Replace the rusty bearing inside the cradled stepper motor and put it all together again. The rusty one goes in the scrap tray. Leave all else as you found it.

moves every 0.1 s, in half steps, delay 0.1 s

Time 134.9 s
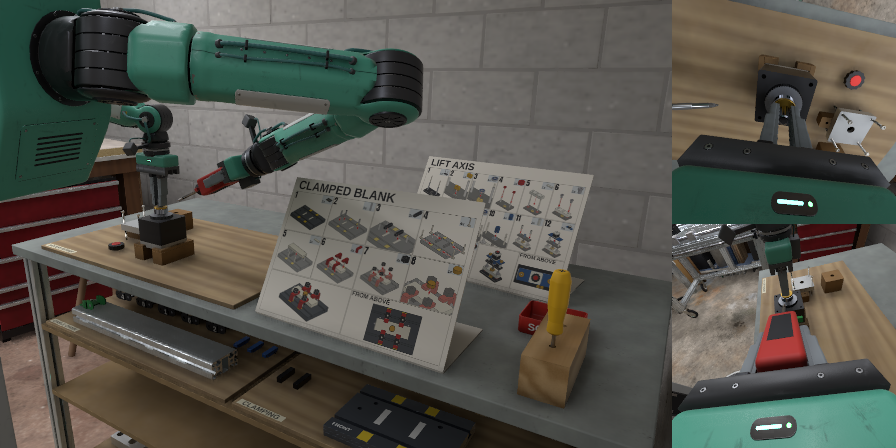C516 R427565558424543549555500584042e517508458 L385588586498600497417500555013e296507597

L497516497
L498508498500506500500
L498508498500544498500
L496508499498570498500
L495508497500518498500
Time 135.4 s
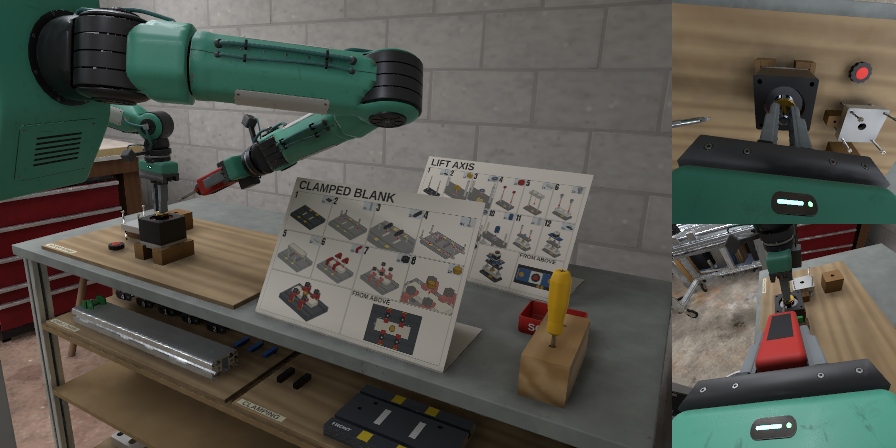C516 R427565558424543549555500584042e517508458 L385590586498600498434500575014e297508597

L497500497500448500500
L497502497500444502500
L495502497500476502500
hold
L496504499
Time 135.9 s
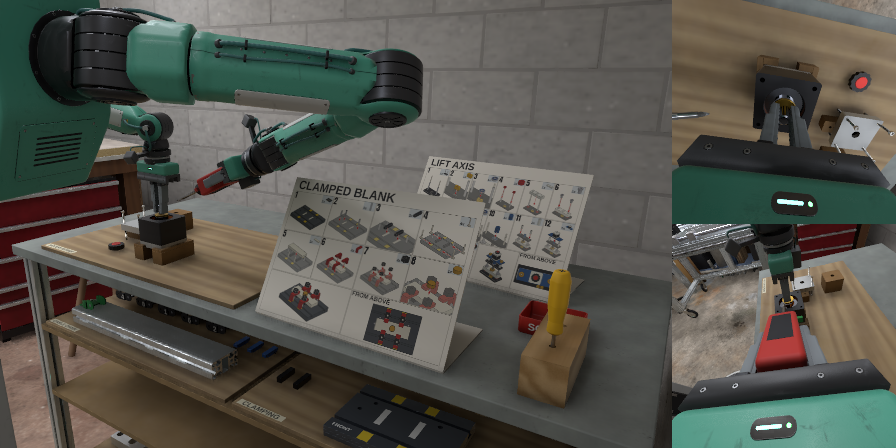C516 R427565558424543549555500584042e517508458 L385590586498600498417500555013e297509597

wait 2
L496498499
L496494499
hold
L498494500
L496496501
